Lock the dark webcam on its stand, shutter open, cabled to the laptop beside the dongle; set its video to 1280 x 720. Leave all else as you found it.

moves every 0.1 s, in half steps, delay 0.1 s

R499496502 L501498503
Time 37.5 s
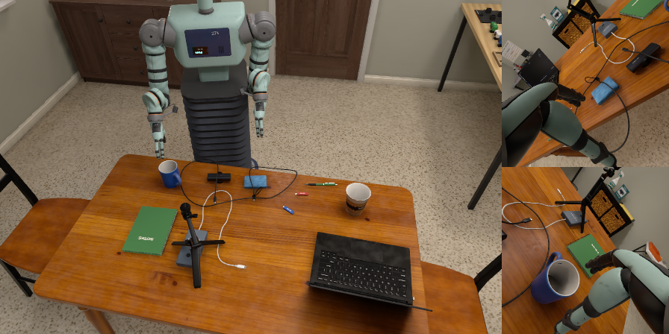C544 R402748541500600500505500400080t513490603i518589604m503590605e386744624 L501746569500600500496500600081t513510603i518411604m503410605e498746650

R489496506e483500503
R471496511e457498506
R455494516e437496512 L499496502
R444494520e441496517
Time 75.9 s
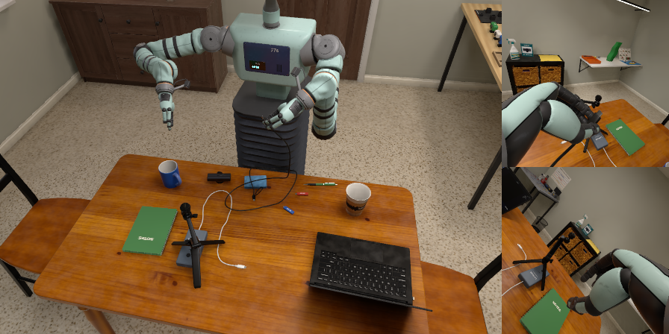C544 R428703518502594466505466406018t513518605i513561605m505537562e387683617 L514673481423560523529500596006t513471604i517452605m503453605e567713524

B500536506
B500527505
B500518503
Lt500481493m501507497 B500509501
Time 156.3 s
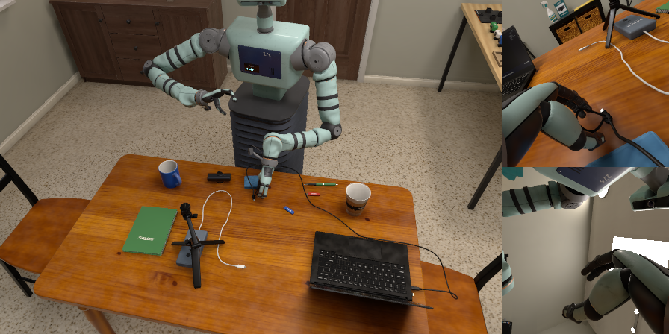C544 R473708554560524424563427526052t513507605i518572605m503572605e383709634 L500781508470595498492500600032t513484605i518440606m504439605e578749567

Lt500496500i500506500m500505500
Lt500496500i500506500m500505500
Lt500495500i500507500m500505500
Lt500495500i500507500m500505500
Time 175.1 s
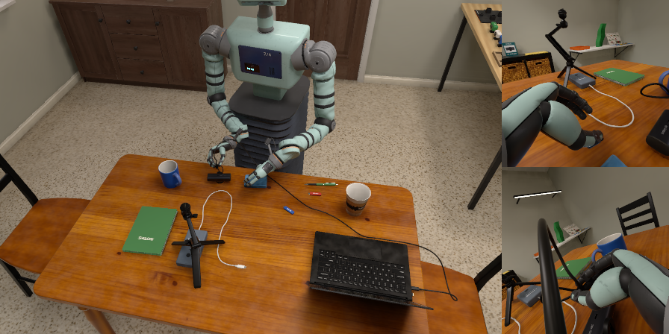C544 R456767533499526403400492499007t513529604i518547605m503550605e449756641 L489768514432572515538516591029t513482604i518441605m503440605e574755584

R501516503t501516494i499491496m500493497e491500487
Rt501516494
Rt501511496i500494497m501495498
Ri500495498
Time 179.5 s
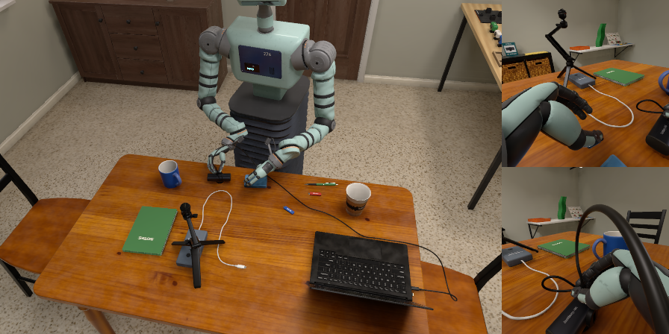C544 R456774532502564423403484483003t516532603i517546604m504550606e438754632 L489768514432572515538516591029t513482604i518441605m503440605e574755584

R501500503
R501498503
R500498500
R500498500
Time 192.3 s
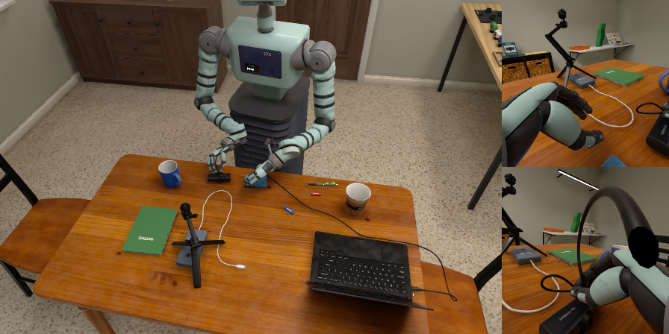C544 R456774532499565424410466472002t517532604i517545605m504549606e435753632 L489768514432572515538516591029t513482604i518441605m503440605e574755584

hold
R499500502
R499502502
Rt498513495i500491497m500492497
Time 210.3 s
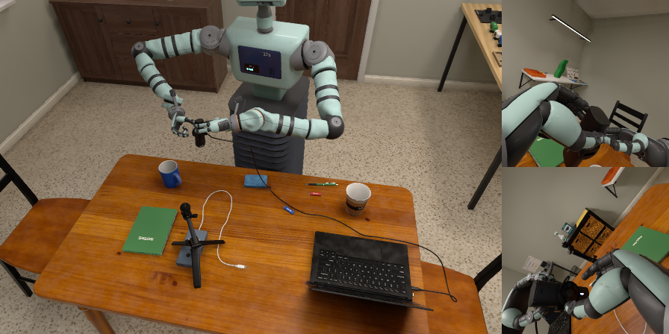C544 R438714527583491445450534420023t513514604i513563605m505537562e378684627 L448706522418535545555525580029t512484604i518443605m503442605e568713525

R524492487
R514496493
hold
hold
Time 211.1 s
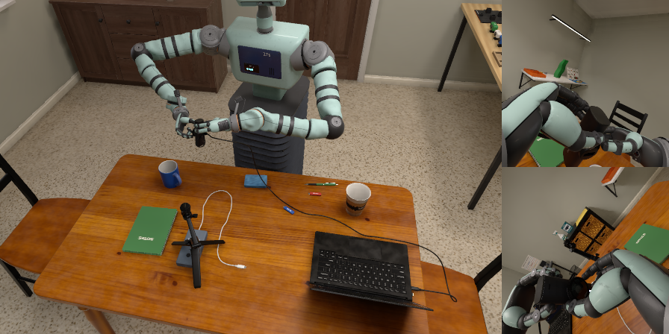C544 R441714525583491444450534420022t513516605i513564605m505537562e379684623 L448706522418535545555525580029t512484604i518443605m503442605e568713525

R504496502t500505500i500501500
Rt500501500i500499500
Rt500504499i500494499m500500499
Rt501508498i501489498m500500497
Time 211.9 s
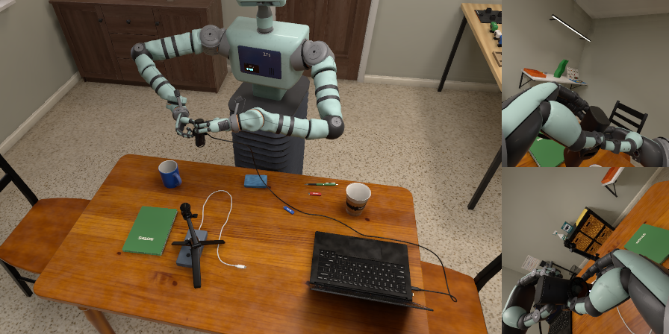C544 R441714525583491444450534420019t513518604i513562605m505537558e379684623 L448706522418535545555524580029t513484604i518443605m503442605e568713525

Rm500500497
R502496501497500501500
R502496501487502509500
R501496503477504516500m500500498
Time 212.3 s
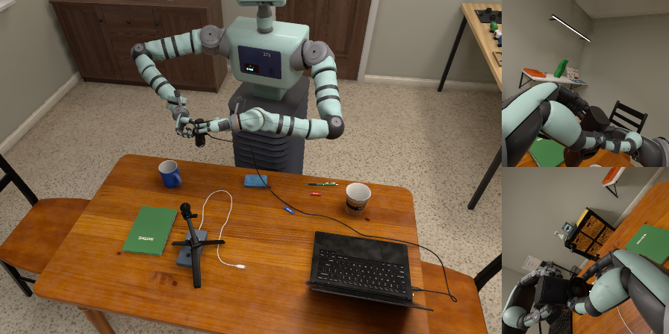C544 R441714525582491444448526419019t513518604i513562605m505537556e379685623 L448706522418535545555525580029t512484604i518443605m503442605e568713525

R503496504472504518500
R504496502471504520500
R502498501471504520500t500510498m500501498
R502498501471502520500
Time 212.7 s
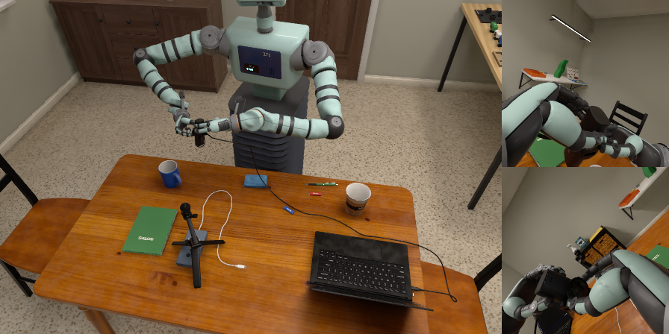C544 R441714525582491444444504417019t513518604i512562605m505537554e380692623 L448706522418535545555525580029t512484604i518443605m503442605e568713525

R503498504471502520500
R503496504472504518500
R502496501472504518500
R504496502471502520500
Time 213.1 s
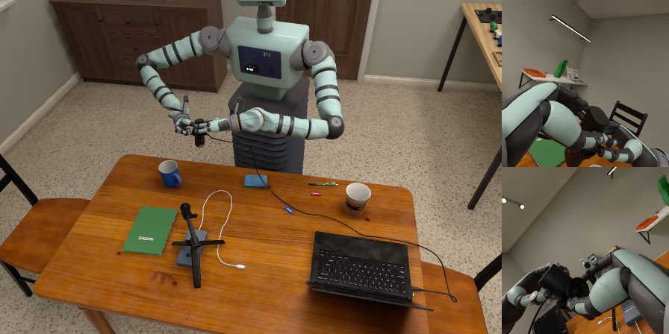C544 R441714525582491444443478421019t513518604i513562605m505538553e381699623 L448706522418535545555525580029t512484604i518443605m503442605e568713525

R504498502471502520500
R502498501471504520500
R502496501472504518500
R504496502472502518500
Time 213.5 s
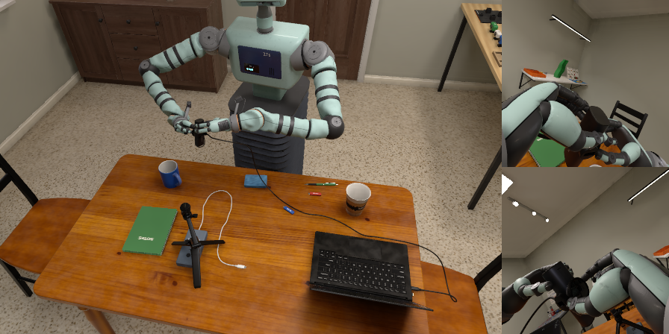C544 R441714525582491444448450431019t513518604i513562605m505538553e383704622 L448706522418535545555525580029t512484604i518443605m503442605e568713525

R501496503471502520500
R502496501471504520500e509512485
R502498501472504518500
R504498502474502517500
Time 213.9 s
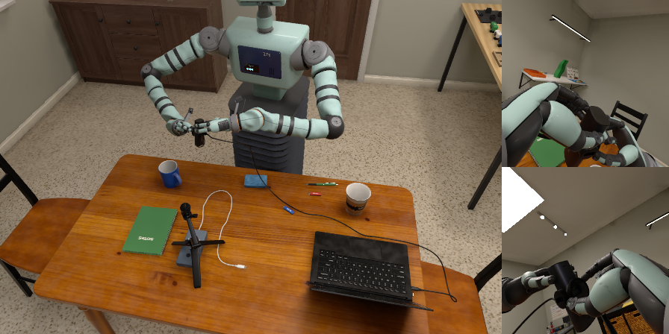C544 R441714525582491444454432443019t513518604i513562605m505538553e385707620 L448705522418535545555525580029t512484604i518443605m503442605e568713525

R502496501484502510500
hold
R503496504499500502500t498511498
hold
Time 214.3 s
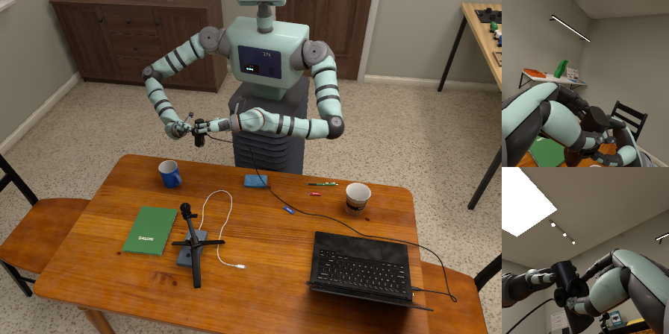C544 R441714525583491444457426448019t514518604i512562605m505538553e385708619 L448706522418535545555525580029t511484604i518443605m503442605e569713526

hold
hold
Rt499505499i501495499
Rt501500500i500499500
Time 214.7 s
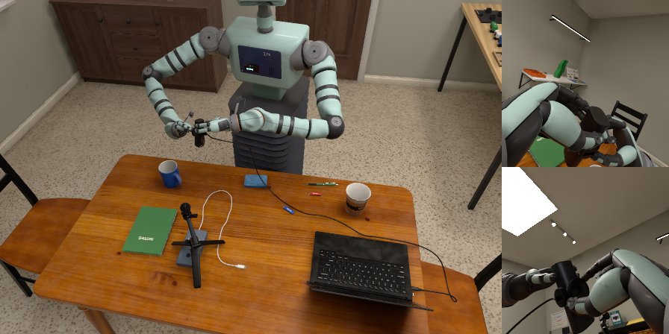C544 R441714525583491444457426448020t513518604i512562605m505538553e385708619 L448706522418535545555525580029t511484604i518443605m503442605e569713526

Rt500499500i500501500
Rt500498500i500501500
Ri500502500
Rt500497500i500503500
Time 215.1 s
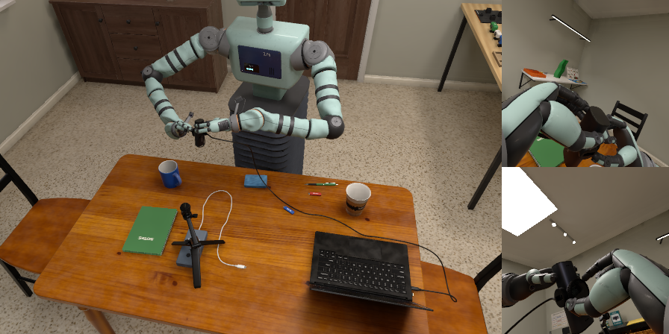C544 R441714525583491444457426449023t514515605i512564605m505538553e385708619 L448706522418535545555525580029t512484604i518443605m503442605e568713526

Rt499494500i500505500m500499504
Rt499495500m500500505
Ri501502500m500500505
Rm500500505
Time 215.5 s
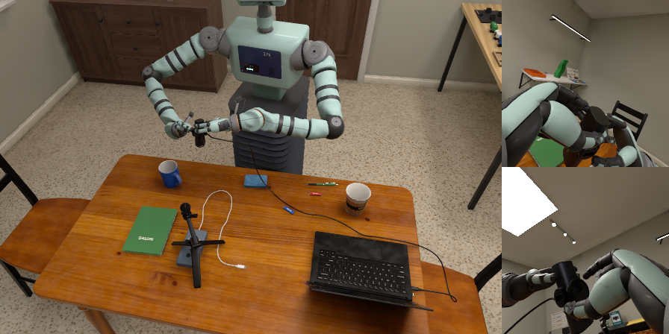C544 R441714525583491444457426449030t513510605i512568605m505537557e385708619 L448706522418535545555525580029t512484604i518443605m503442605e568713526

R492498507503500499500m500499504
R476502518506500496500m500499504
R474506519513498491500
R484510510523498484500
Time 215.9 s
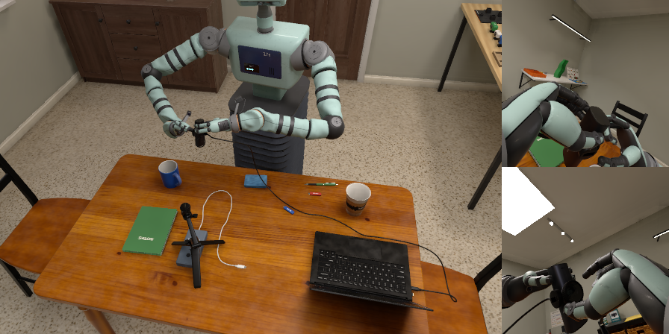C544 R437715527583491444455430444030t513510605i513568605m505536562e384706623 L448706522418535545555525580029t512484604i518443605m503442605e568713526

R495510502529498480500
R498510499530496479500
R498510499530496479500 Lt504472491m502509497
R497512501532498480500
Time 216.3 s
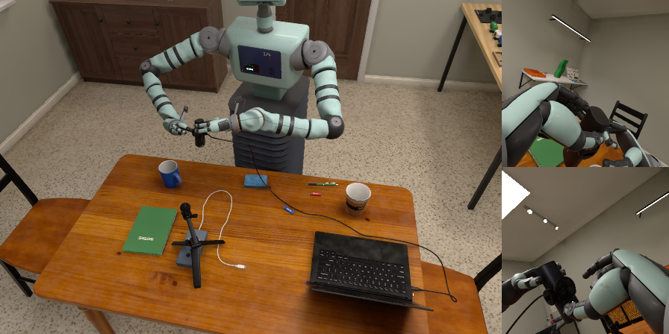C544 R436718527582491444447453430030t513510605i513568605m505536562e382703625 L448706522418535545555525580029t512484604i518443605m503442605e568713526

R499512502531498481500
R497510501526496481500
R497506501519498487500
hold
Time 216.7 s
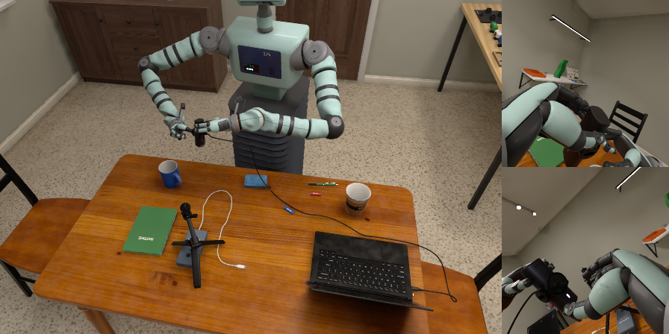C544 R435721527582491444444475421030t513510605i513568605m505536562e381700626 L448706522418535545555525580029t513484604i518443605m505442605e568713526

hold
R504496502
hold
Ri500501501
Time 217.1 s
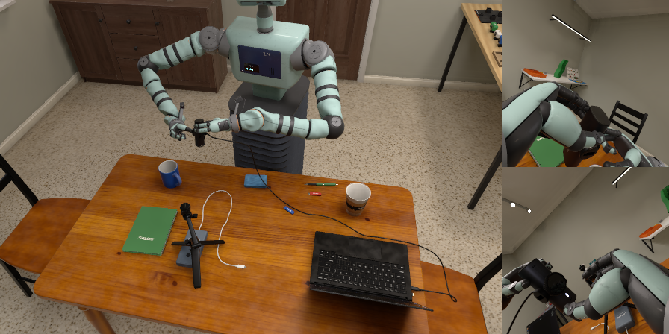C544 R435721527582491444443476421030t513510605i513568605m505536562e381700626 L448706522418535545555525580029t513484604i518443605m505442605e568713526

Rt500495500i501507501m499501509
Rt500488501i503513501m499508527
Rt500483499i504516499m498532539
Rt500485498i504513498m499550532
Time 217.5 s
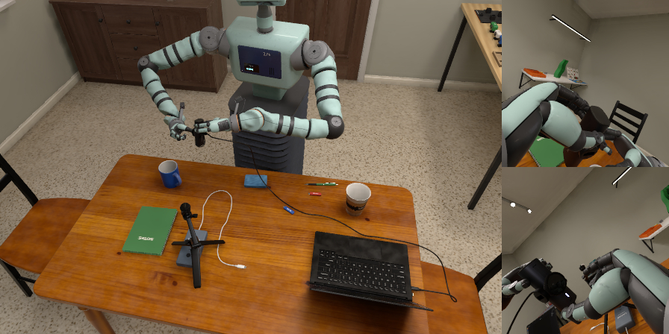C544 R435721527582491444443475421059t513496605i516584606m504553598e381700626 L448706522418535545555525580029t513484604i518443605m505442605e568713526

Ri502508498m499538516
Rm500523502
Rm500511499
hold
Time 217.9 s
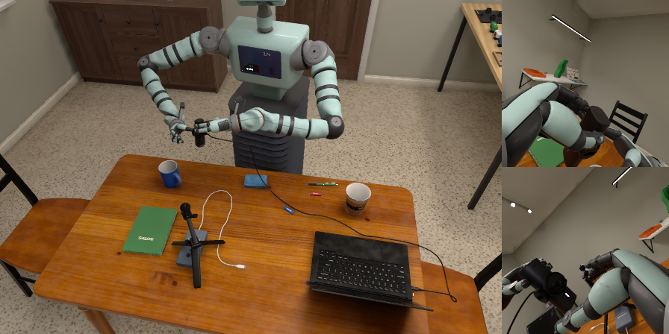C544 R435721527582491444443475421080t513490603i517590604m503586605e381700626 L448706522418535545555525580029t513484604i518443605m505442605e568713526

Rt500505501i500498501m500498500
R508496497t500509501i500493501m500490500e501498487
R517496492t500510501i500488501m500488500
R521496488i500488500m500490500
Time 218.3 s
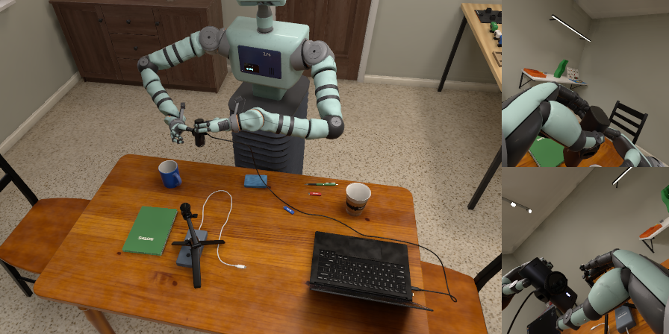C544 R436721526582491444444475421070t513498604i517582605m503580605e381700625 L448706522418535545555525580029t513484604i518443605m505442605e568713525

R521494488499498502500t500505500i500495500m500495500
R521494488t500505500i500495500m500495500
R520494490500500500500t500505500i500495500m500495500
R522494491t500505500
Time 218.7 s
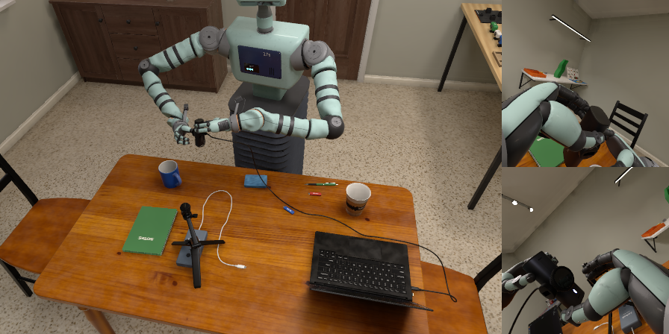C544 R441721523583491444444475421056t513504605i517573605m504572605e383702621 L448706522418535545555525580029t513484604i518443605m505442605e568713525

R521494488t500502500i500499500m500499500 Lt504472491i499518493m499508497
R520494490t501512500i500493500m500496500
R519496491t500503500i500497500m500498500
R513496495t500509499i500494499m500496499
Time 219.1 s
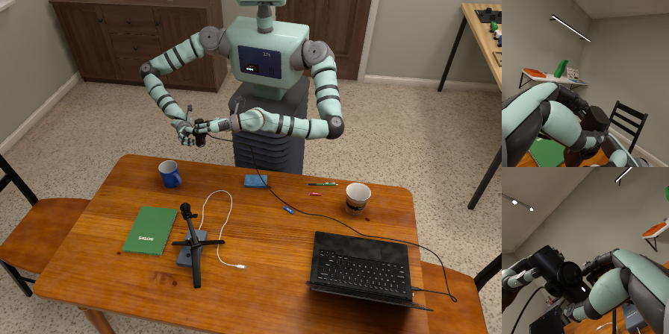C544 R445720521583491444444475421043t513512605i517568605m504569605e384704618 L448706522418535545555525580029t514484604i517443605m503443605e568713525

Rt500498500i500501500m500500499
Rm500501500
Rt499500500i501499500m500499500
R502498501t500505500i500495500m500496501
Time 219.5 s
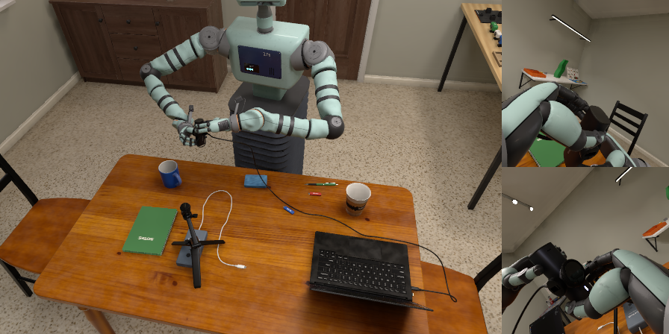C544 R445720520583491444444475421044t513511605i517568605m504568605e384705618 L448706522418535545555525580029t514484604i517443605m503443605e568713525

Rt500505500i500495500
Rt500505500i500495500m500495500
Rt500499500i500495500m500495500
Ri500496500m500495500
